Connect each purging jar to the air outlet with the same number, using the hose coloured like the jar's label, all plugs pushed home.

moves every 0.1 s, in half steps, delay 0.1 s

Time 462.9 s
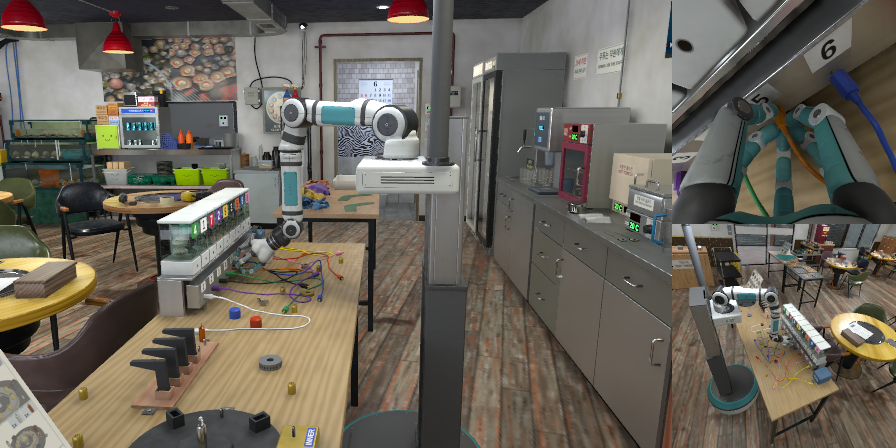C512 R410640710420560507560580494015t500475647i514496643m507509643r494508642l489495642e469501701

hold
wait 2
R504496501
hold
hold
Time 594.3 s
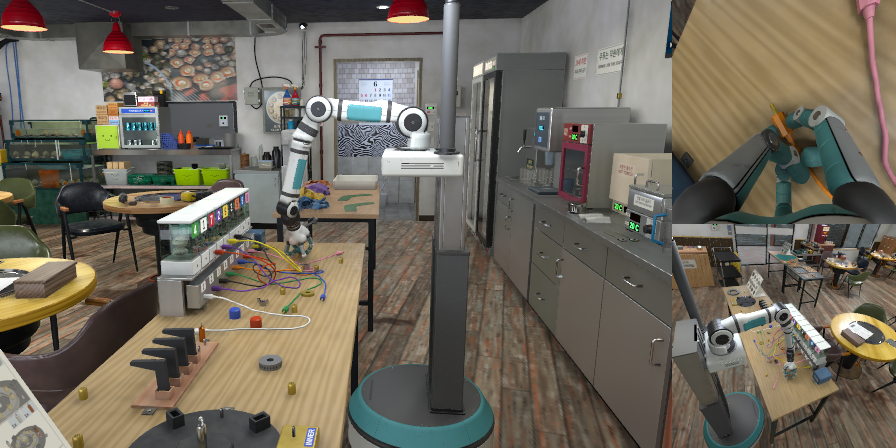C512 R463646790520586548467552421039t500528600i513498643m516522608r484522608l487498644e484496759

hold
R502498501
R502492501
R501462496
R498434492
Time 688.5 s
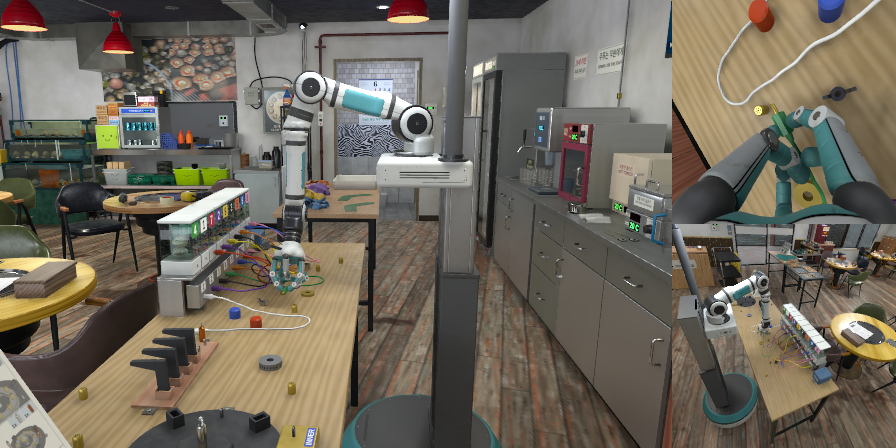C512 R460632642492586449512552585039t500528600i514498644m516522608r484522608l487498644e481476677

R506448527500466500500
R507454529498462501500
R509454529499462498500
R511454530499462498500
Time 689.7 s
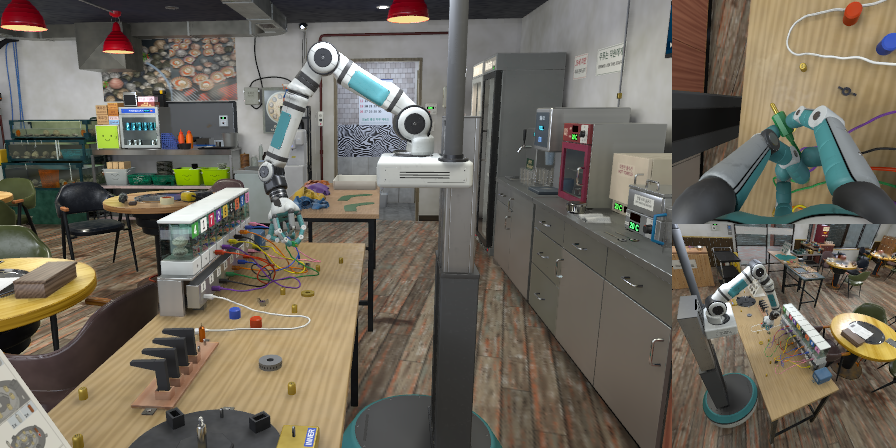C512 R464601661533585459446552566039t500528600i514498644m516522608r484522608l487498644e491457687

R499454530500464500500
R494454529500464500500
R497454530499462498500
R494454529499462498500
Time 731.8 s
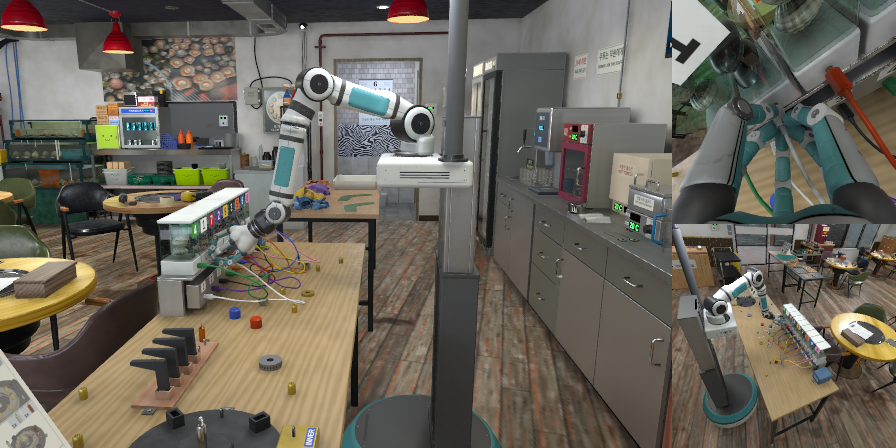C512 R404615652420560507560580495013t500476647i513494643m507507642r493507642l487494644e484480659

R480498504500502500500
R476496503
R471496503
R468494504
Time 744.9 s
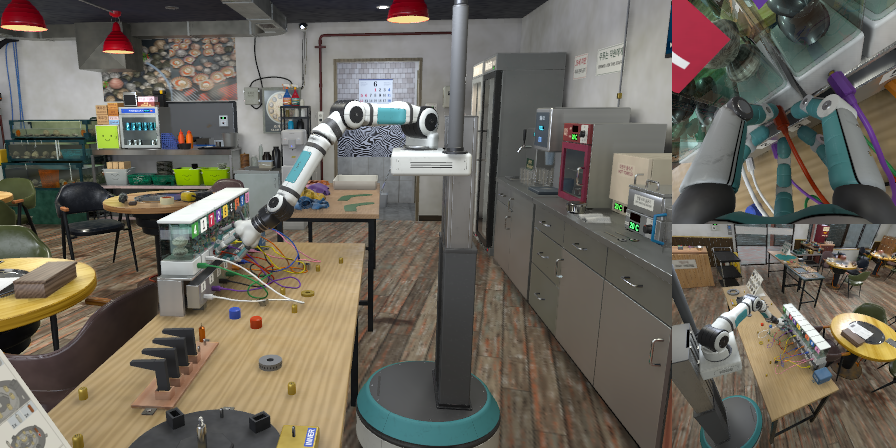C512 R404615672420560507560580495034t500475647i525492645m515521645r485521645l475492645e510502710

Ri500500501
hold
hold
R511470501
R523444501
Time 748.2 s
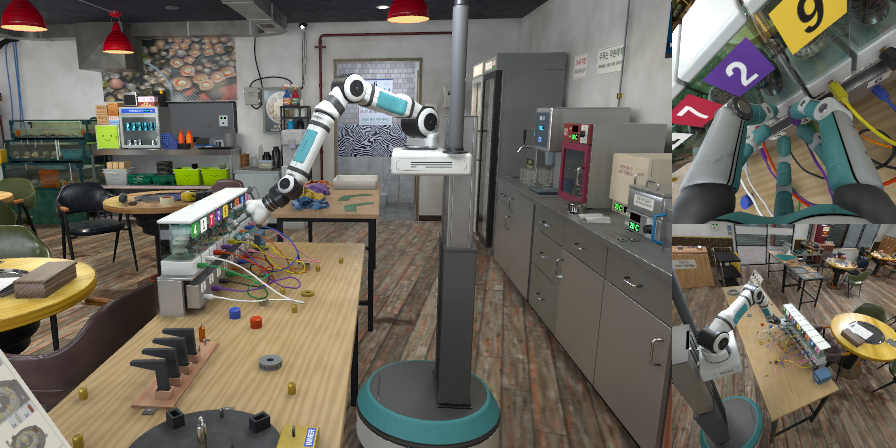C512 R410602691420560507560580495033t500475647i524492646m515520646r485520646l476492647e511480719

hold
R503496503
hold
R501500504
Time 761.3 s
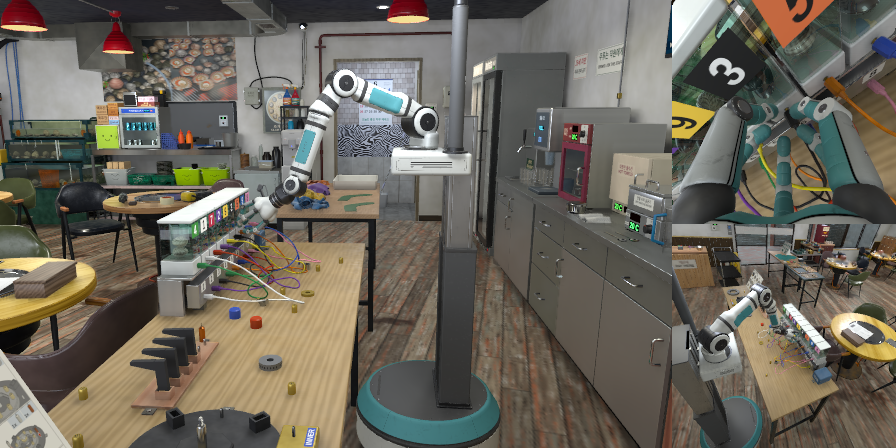C512 R412605729421560515559580489034t500475647i524492647m515520646r485520646l477492646e504476736

R493542504500486500500
R497522503
hold
hold
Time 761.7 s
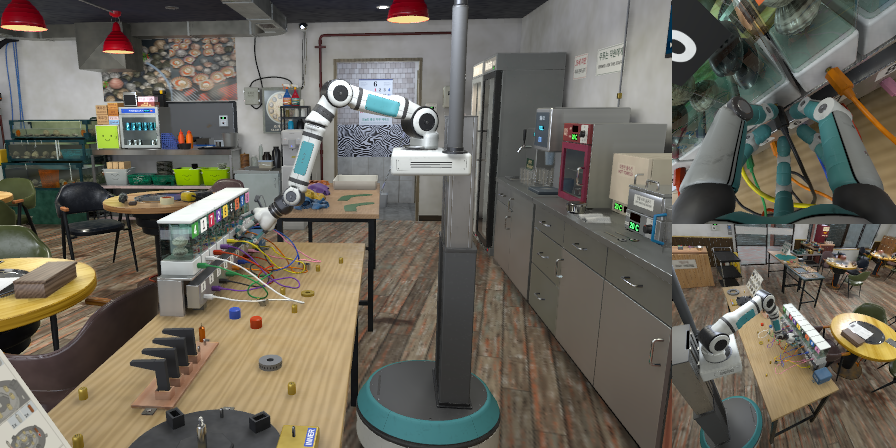C512 R410614730420560508560580495034t500475647i524492647m515520646r485520646l477492646e501484739

R502498501
hold
R503498503498498501500
R503498503
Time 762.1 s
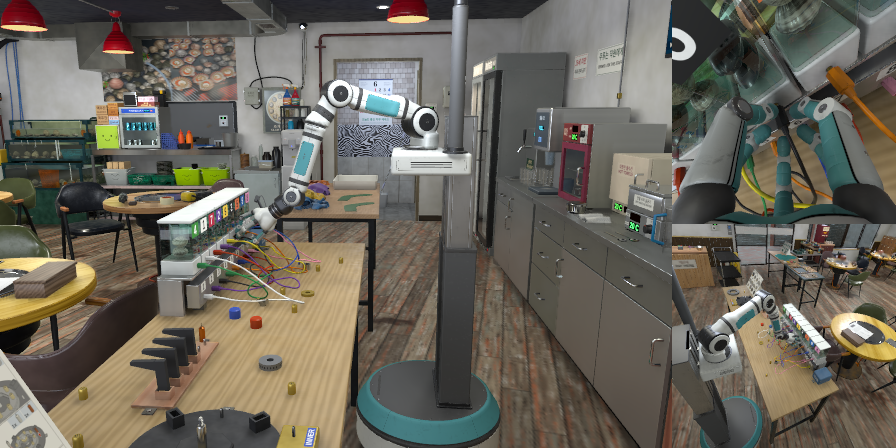C512 R410614730420560508560580495034t500475647i524492647m515520646r485520646l477492646e501484739

hold
hold
Ri491503500m494493500r506493500l509503500
Ri485505495m491488495r509488495l515505495
Ri484505493m490487493r509487494l515505493
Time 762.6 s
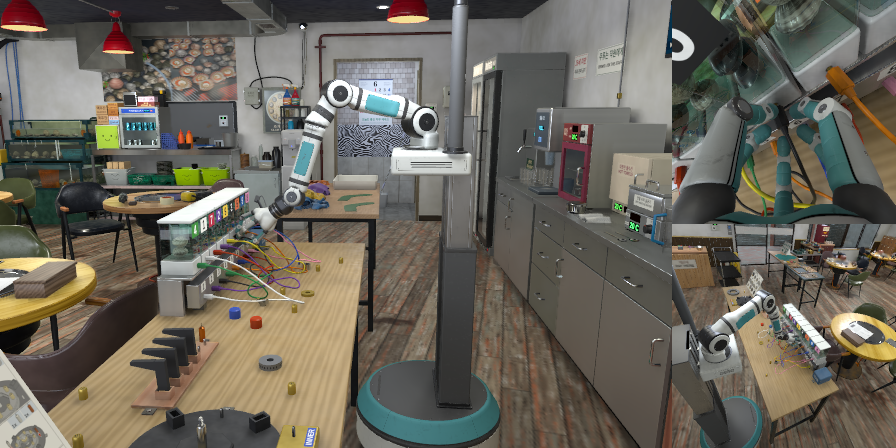C512 R410614730420560506560580495032t500475647i523493647m514519647r486519647l478493647e501484739

Ri483506491m490486491r510486492l516506491
Ri484506490m490487491r509487491l516506489
Ri483507488m489487489r510487490l517507488
hold
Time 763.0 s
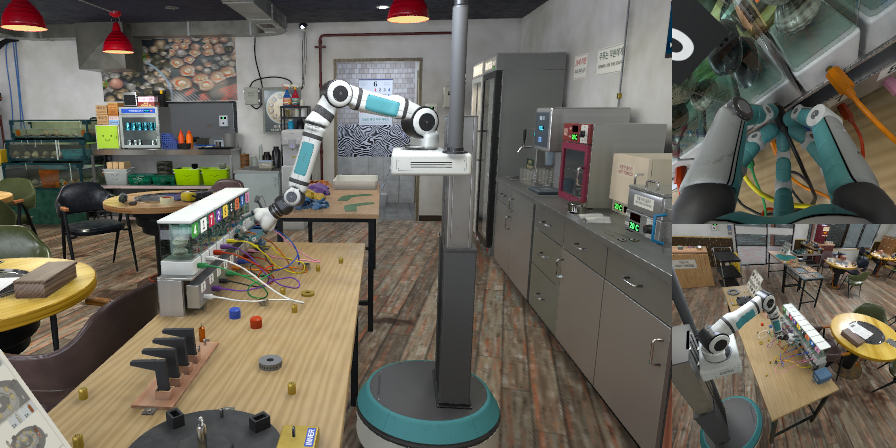C512 R410614730420560506560580495015t500475647i512494644m507508643r492509643l487494644e501484739

Rr510490491
hold
hold
R497498503
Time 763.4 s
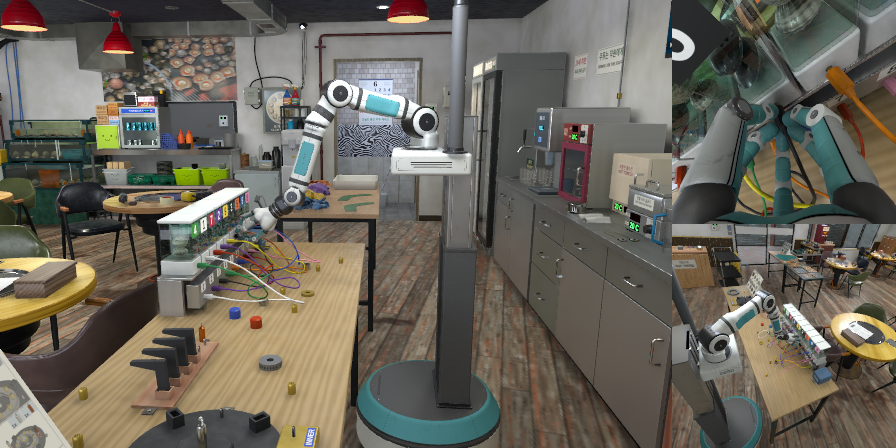C512 R410614730420560506560580495015t500475647i512494644m507508642r492508643l487494644e501484739

R489500503
R485498505
R480496504500500500500
R474498504
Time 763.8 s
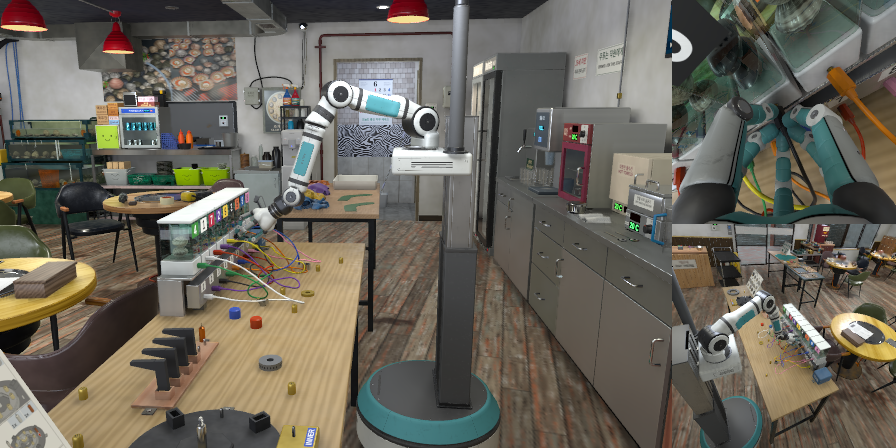C512 R410615730421560506560580495016t500475647i511495642m507508642r492510643l487496643e500485739

R470498505
R468496505
R464496505
R464496505
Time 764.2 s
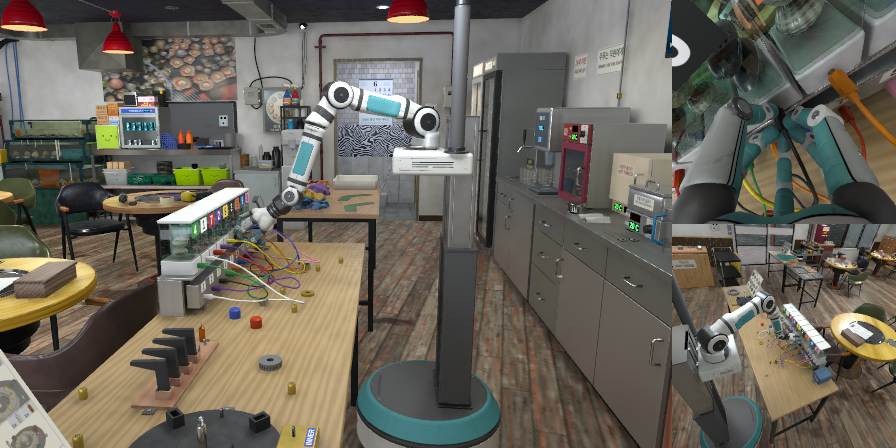C512 R409615730421561506561579495018t500475647i511497642m507510642r492512644l487499643e500485740

hold
hold
R464494505
R462490505
hold
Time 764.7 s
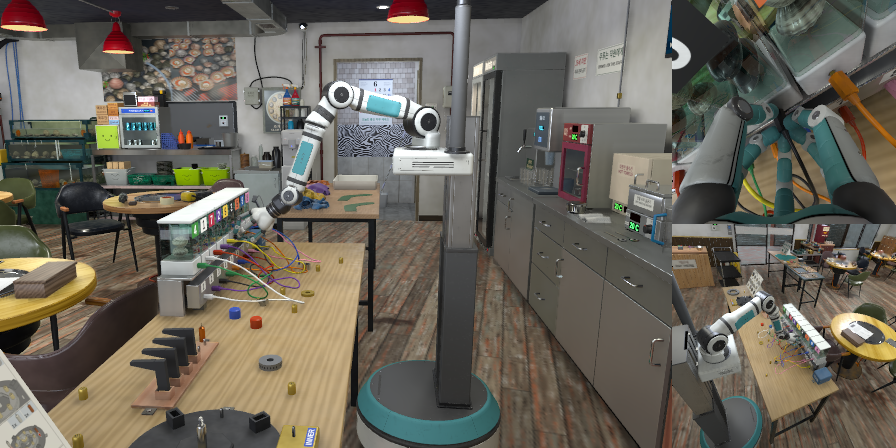C512 R409615730421561506561579495019t500475647i511498641m507511642r492513644l486499642e500485740

hold
hold
R480496502
R490498501t500500499
R498498501t500500499
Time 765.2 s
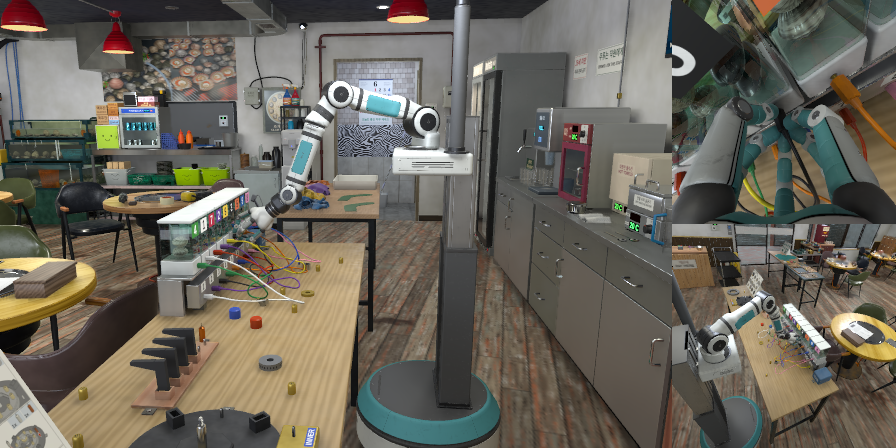C512 R408614731421561506561579495018t500476647i511497642m507510642r493512643l487499642e500485740

R506498500t500500501
Rt500500501
R504496501
hold
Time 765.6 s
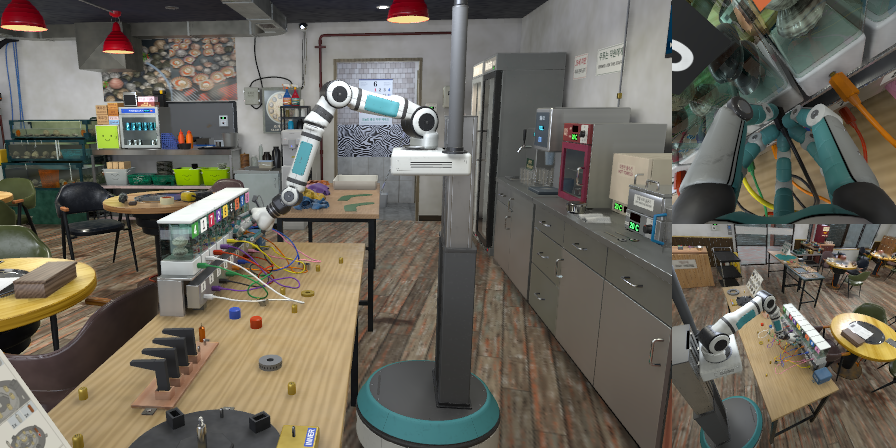C512 R408614730420560506560580495016t500476647i511495642m508508642r493510643l487497643e500484740

R502496501
Ri500501497m500502498r499502498l501500497
Ri509498500m505508500r495508500l491497500
hold
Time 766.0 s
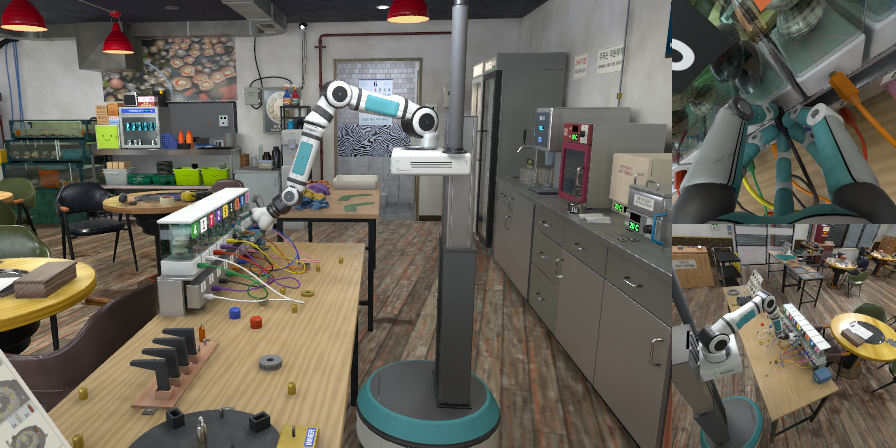C512 R408614730420560506560580495019t500476647i513495641m509510642r491512643l485496642e500484740

Ri509497499m505508499r494507499l491497499
Ri511497501m507510501r494508501l491497501
Ri506498503m504506503r497504503l496498503
Ri501500504m501502504r499502504l500499504
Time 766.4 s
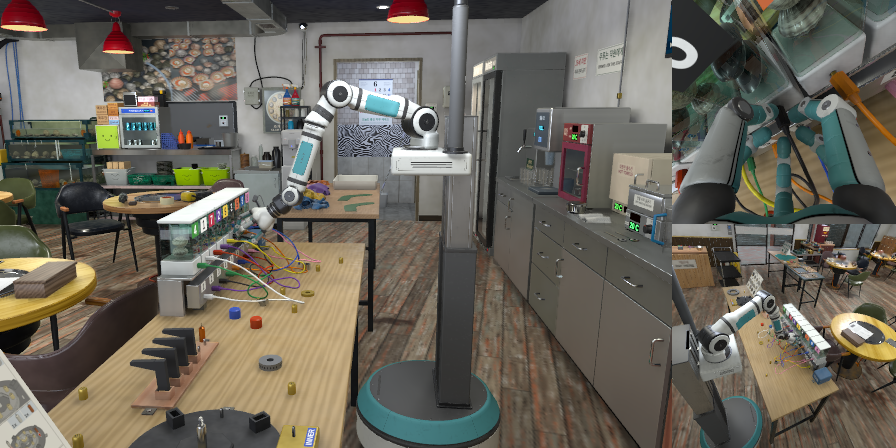C512 R409614730420560506560580495035t500476647i525491642m516521642r485521644l475493643e500484740

Rm498499503r501499503l502500503
Ri498501502m498499502
hold
hold
R509470502500508500500
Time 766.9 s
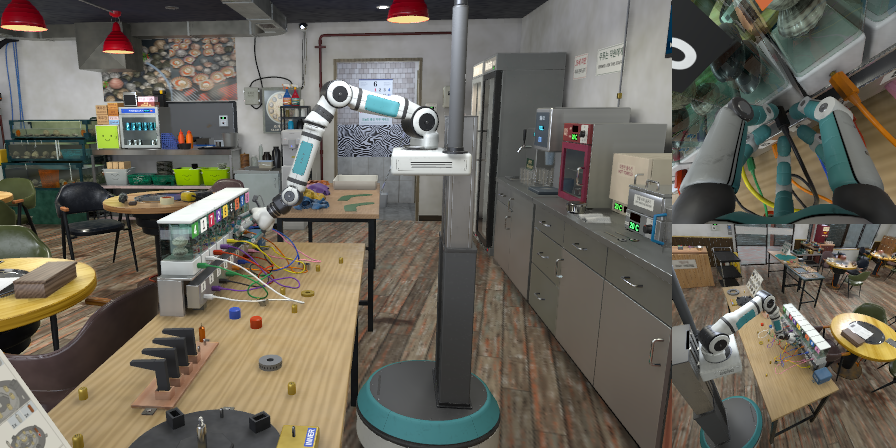C512 R409614730420560506560580495033t500476647i523492646m515520646r485520647l476493646e500484740

R515444502502516499500
R516438504504520499500
R517452516508518498500
R516470547510512499500
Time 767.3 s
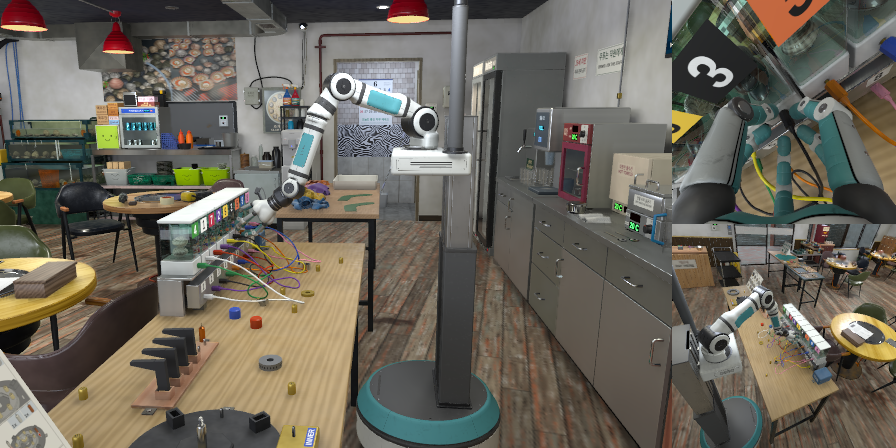C512 R411605731422560515560580490033t500476647i523492646m514520646r486520647l477493646e504477737

R516486574510506499500
R514502579510500497500
R510514568510492497500
R505532543508486500500
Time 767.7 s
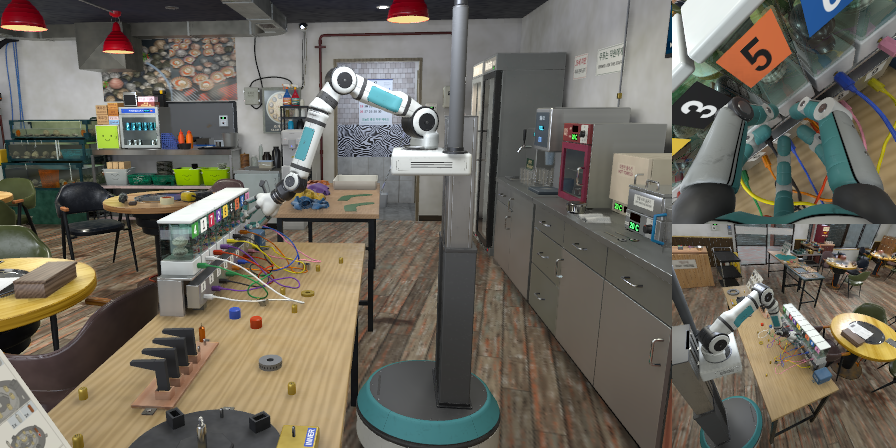C512 R414602744424560523560579493033t500476647i523492646m514520646r486520647l477493646e504472742

R495548518506484500500
R491550505502486499500
R492542502500488500500
R497522503500492500500
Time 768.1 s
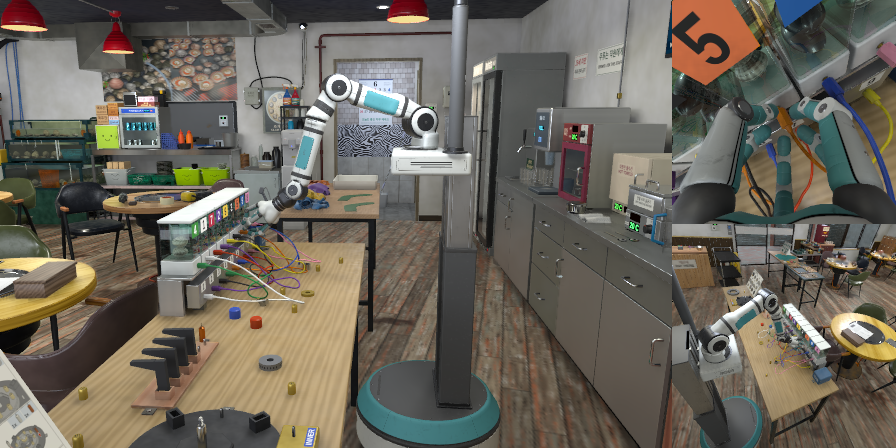C512 R412613749422560517561579504033t500476647i523492646m514520646r486520647l477493646e499481748

hold
hold
hold
R502498501i491503500m495492500r505492500l509503500
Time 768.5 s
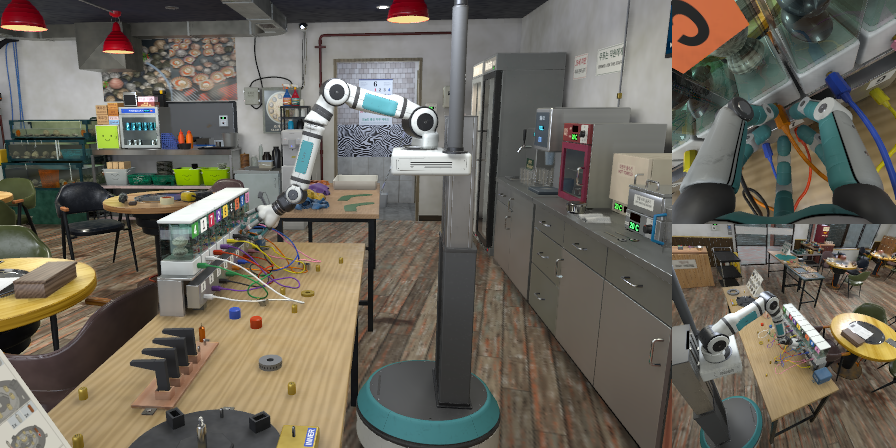C512 R412615749421560515561579506033t500476647i523492646m514520646r486520647l477493646e499482748

Ri486505495m492489496r509488495l514504495
Ri485505494m491487494r510487493l515505494
Ri484505491m490486492r510486491l516505491
Ri484505490m491487491r510487490l515505491
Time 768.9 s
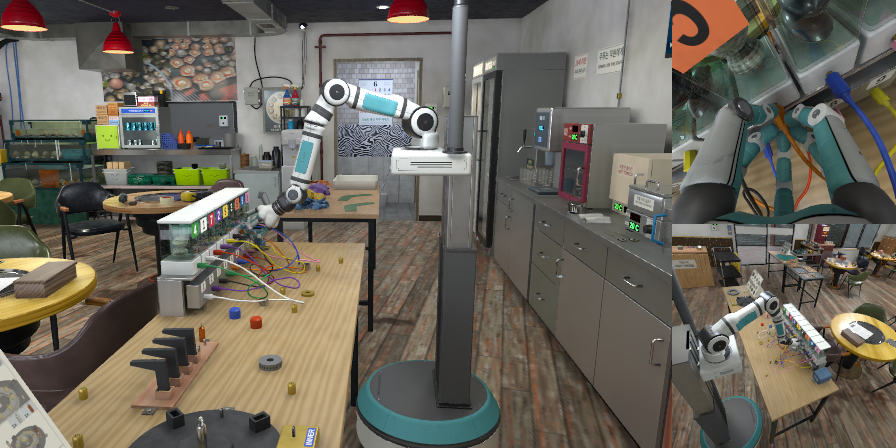C512 R412615750421560515561579506018t500476647i514495644m508511644r492510643l487496644e499482748

Ri484506489m489487489r511487489l516506490
Ri484507489r511488489
Ri484508489
Rm490490491
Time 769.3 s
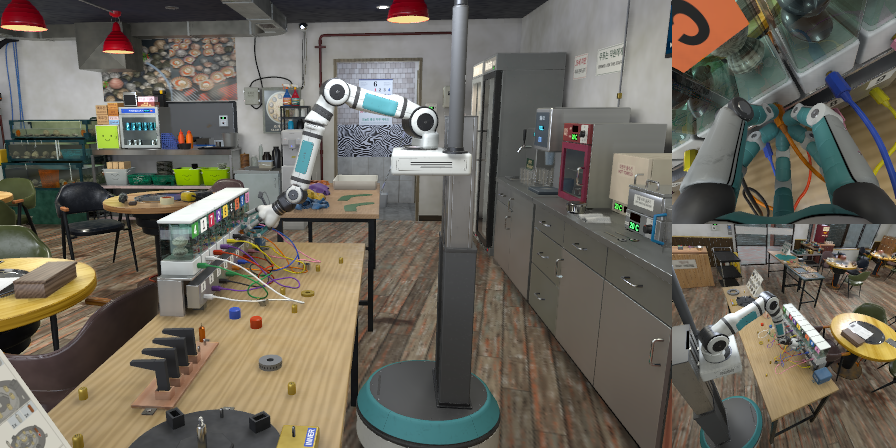C512 R412615749421560515561579506014t500476647i513494644m508508642r493507642l487494644e499482748

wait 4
R501498502
hold
hold
R494498502501500502500
R489500503
R482498503
R478496504
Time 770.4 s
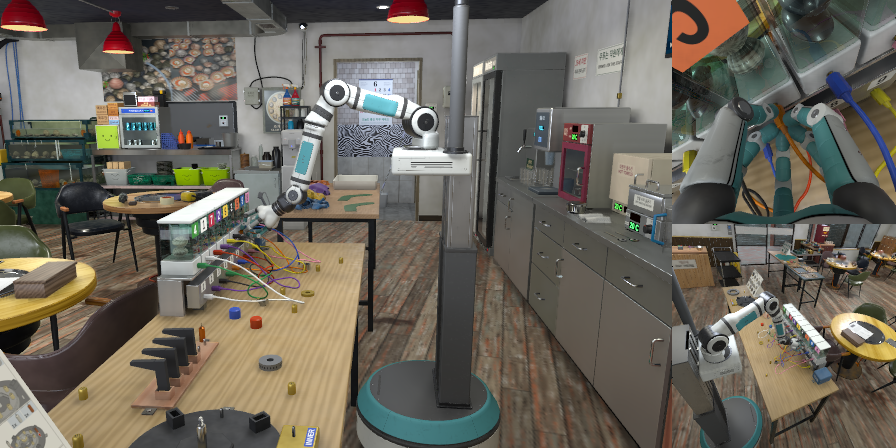C512 R412615749421560515561579506014t500476647i513494643m508508642r493508642l487495643e499483748

R474496504
R470496505
R466494504
R466498504
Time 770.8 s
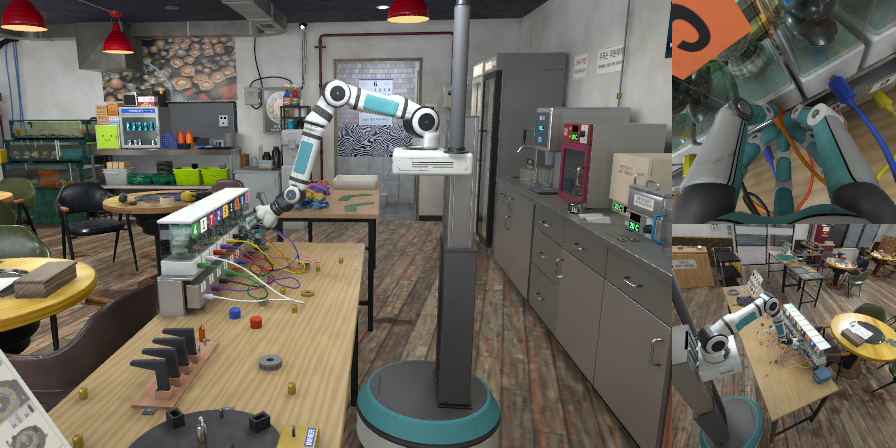C512 R410615750421560515561579506015t500476647i512495642m507509642r493509642l487497643e498484748

hold
hold
hold
R478498504
R488498502
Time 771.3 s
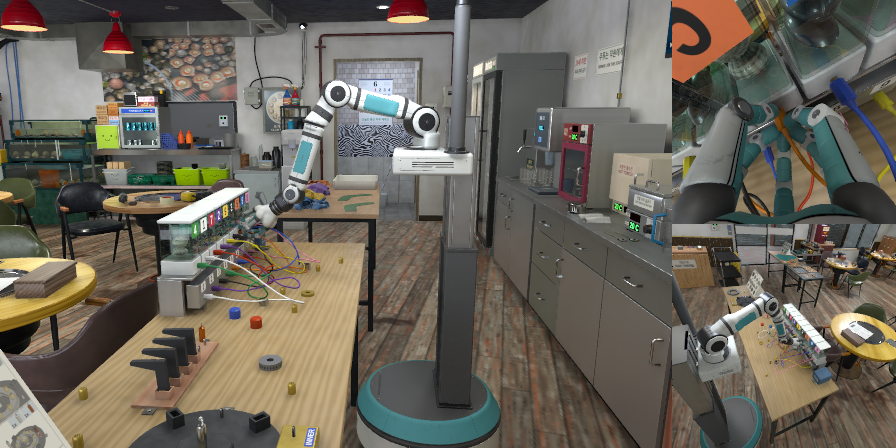C512 R410615750421560515561579506016t500476647i512496642m507509643r493510643l487498643e498484748

R496498501
R502498501
R502498501
hold
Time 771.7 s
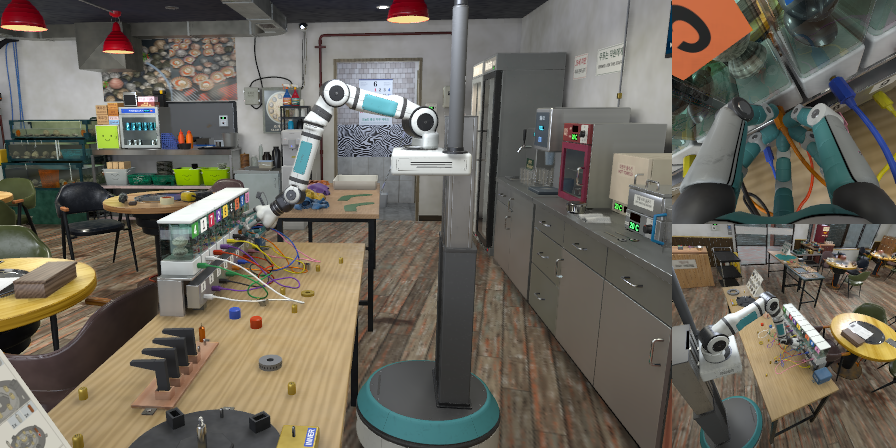C512 R410615750421559515561579506015t500476647i512495642m508508642r493509643l487496643e498483748

hold
Ri509497500m505508500r495507500l491497500
Ri509498500
Ri509498499m505508500r495508500
Ri509498499m505508499r495508499l491497499
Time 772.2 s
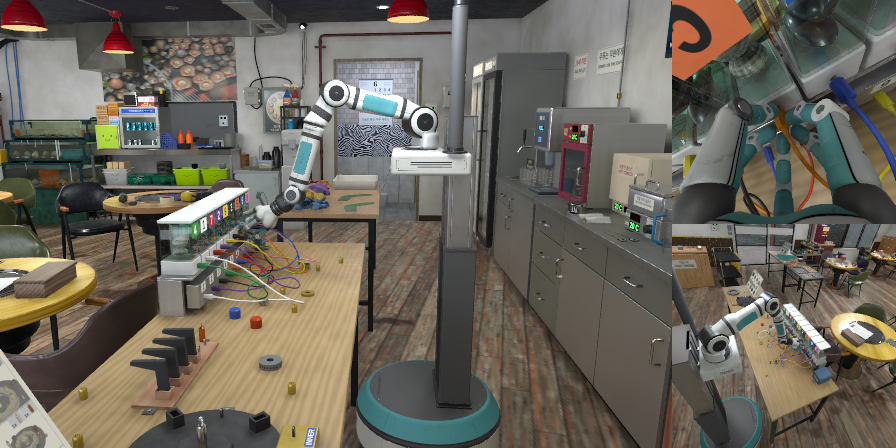C512 R410615750421559515561579506023t500476647i518493642m511514642r490513642l481494643e498483748

Ri506498502m505507502r495508502l494498502
Ri503499504m502504504r497504504l497499503
Ri499501503m500501504r499501504l501500503
Ri499501503l502500502
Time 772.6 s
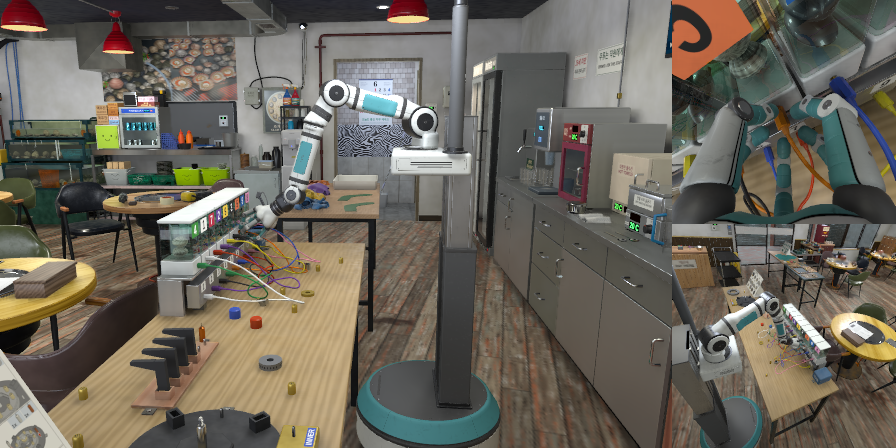C512 R410615749421559515561579506035t500476647i525491645m515521645r485521645l475492646e498483748

Ri499501502m499499501r501499501
hold
hold
R509470502500508500500
R515444502502516499500
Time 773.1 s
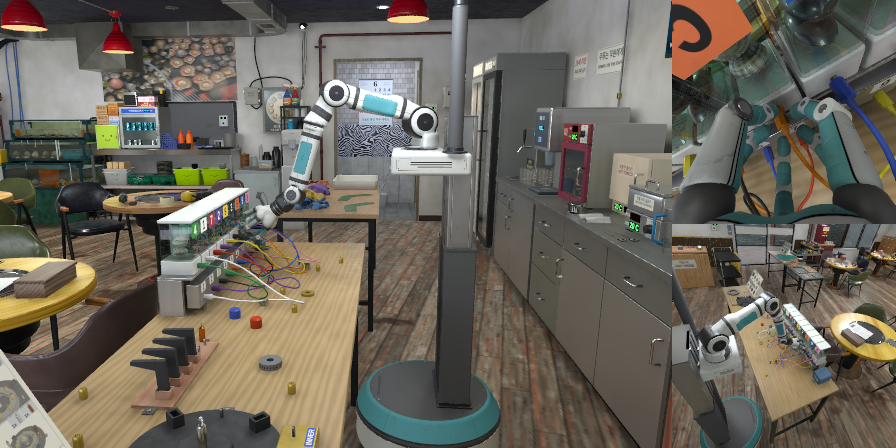C512 R410614750421559516561579505033t500476647i524492647m515520646r485520646l476492646e498483748

R518440505506520498500
R517452516508518498500
R516468545508512500500
R516486573510506499500
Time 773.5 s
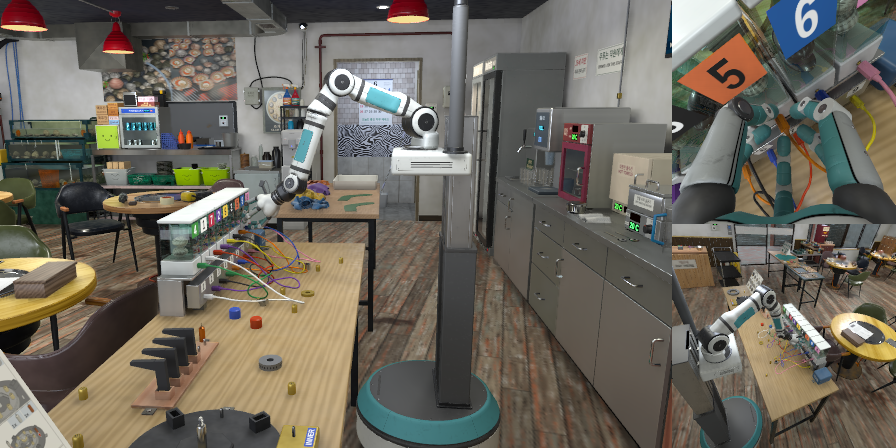C512 R414603752424559528562579501033t500476647i524492647m515520646r485520646l476492646e503474745

R514500581510498497500
R511512570510492497500
R503532543508488500500
R495548518506484500500
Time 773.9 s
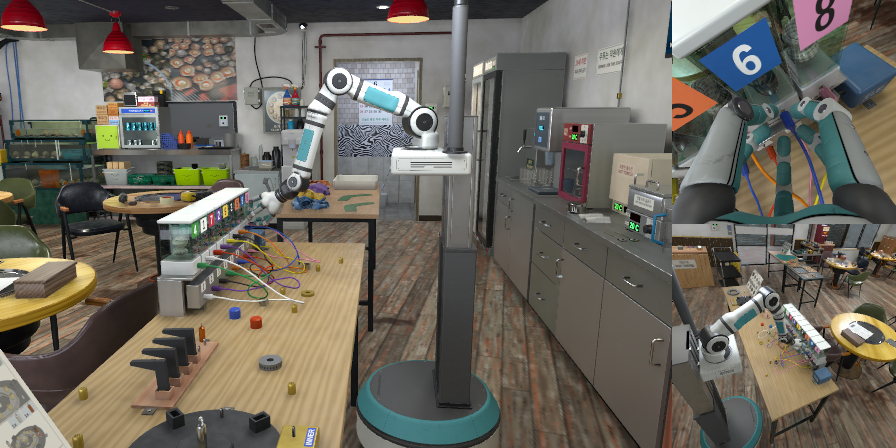C512 R416604768425558531563577508033t500476647i524492647m515520646r485520646l476492646e502472753

R491550505504484501500
R492542502500486500500
R497524503
hold
